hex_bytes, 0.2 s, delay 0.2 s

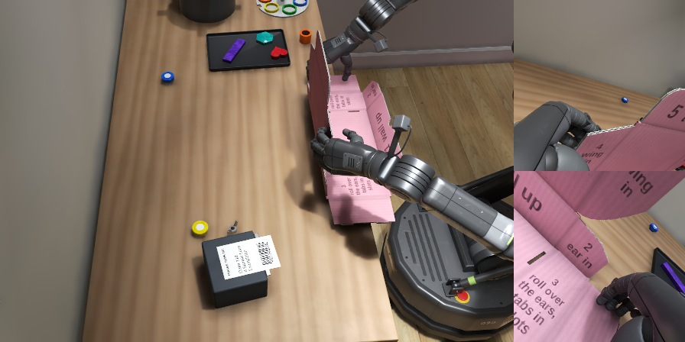R 206 1019 1145, -1 100 -1, -98 -1 -19, 73, tips 14 3 124, 21 90 125, 4 92 125, -12 91 122, -28 92 108. L 171 860 793, -5 43 90, 100 0 5, 33, tips 15 -23 125, 21 -71 126, 4 -71 125, -13 -71 122, -28 -73 109. Base. Camera 1836, 0 78 63, 100 0 0

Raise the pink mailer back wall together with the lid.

8017FC7FD8008008004278008008008008008008008008008008008008008008007C49948208C37F69DEAC280080080080D8077F5800800800800800800800800800800800800
